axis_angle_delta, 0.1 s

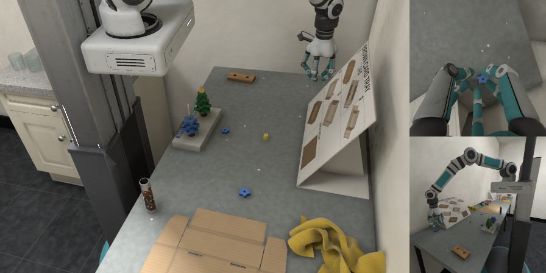R 565 405 886, -1 -1 -100, 100 -6 -1, 33, tips 0 -25 146, 24 -8 147, 15 20 147, -14 20 147, -24 -7 147. Base. Camera 442 -795 1568, -21 74 -64, 98 21 -7

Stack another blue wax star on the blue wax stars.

position: 3.2 -0.4 -1.7; rotation: 0.08 -0.26 -0.96 1.7; gripper: 3.4; thumb: 0.0 0.0 0.0; index: 0.0 0.0 0.0; middle: 0.0 0.0 0.0; ring: 0.0 0.0 0.0; little: 0.0 0.0 0.0
